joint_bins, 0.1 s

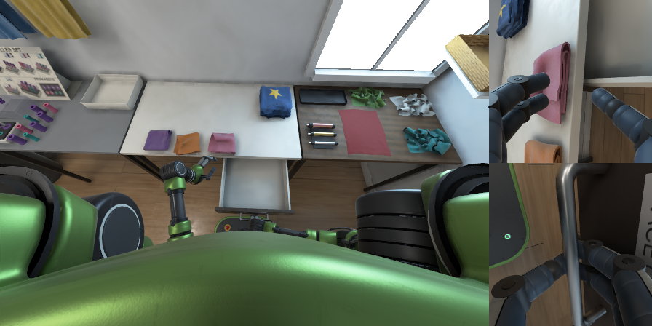R joints -78 -27 97 8 -71 77, 175 -54 669, 54 -1 -84, 84 -3 54, 0, tips 0 -2 143, 12 2 144, -12 2 144. L joints 13 -21 119 24 -96 -34, 427 162 869, 67 -52 -54, -62 2 -79, 40, tips 0 29 145, 12 -28 147, -12 -29 147. Torso joints 657. Base. Head 0 66. Camera 91 0 1640, 41 0 -91, 0 -100 0

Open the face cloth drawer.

128 128 128 128 128 128 0 128 128 128 128 128 128 128 128 128 128 128 128 128 128 128 82 128 128 128 128 128 128 128 128 128 128 128 128 128 128 128
